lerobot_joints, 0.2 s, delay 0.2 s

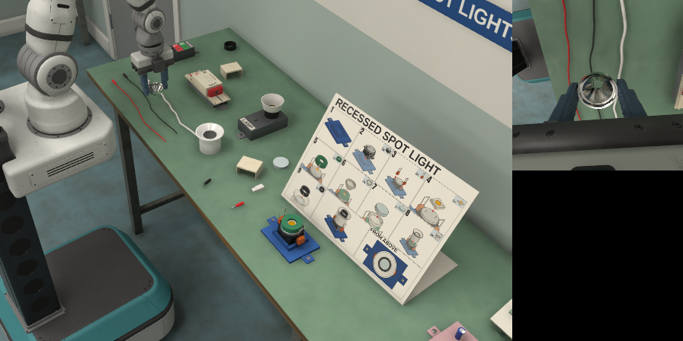R joints -3 16 146 0 18 -83, 358 18 86, 0 0 -100, 100 -7 0, 49. Torso joints 506. Camera -342 -1278 1086, 48 56 -67, 78 -62 4
{"j1.pos": -3.3, "j2.pos": 16.3, "j3.pos": 145.8, "j4.pos": 0.4, "j5.pos": 17.8, "j6.pos": -82.9, "grip.pos": 45, "t1.pos": 506.3}

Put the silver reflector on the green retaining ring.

{"j1.pos": 16.1, "j2.pos": 10.6, "j3.pos": 143.2, "j4.pos": 0.2, "j5.pos": 26.2, "j6.pos": -101.9, "grip.pos": 41, "t1.pos": 506.2}
